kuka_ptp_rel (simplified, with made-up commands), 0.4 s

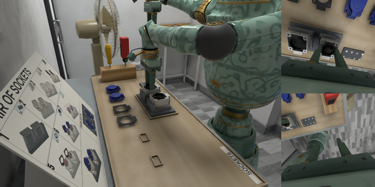R joints 142 71 -109 128 -109 124 -167, 347 -309 1121, 0 0 -100, 0 -100 0, 54. L joints 91 4 -91 86 117 -106 116, 450 -49 925, -1 -1 -100, 1 -100 1, 40. Torso joints 309. Base. Camera 699 623 1236, -26 -86 -44, -95 30 -2

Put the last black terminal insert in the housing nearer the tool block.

R: PTP_REL {A1 -0.03, A2 -0.04, A3 -0.01, A4 -0.06, A5 0.00, A6 -0.02, A7 -0.01}
L: PTP_REL {A1 -0.16, A2 -0.05, A3 -0.08, A4 -0.14, A5 -0.25, A6 0.13, A7 -0.14}
L: GRIP(54.6)
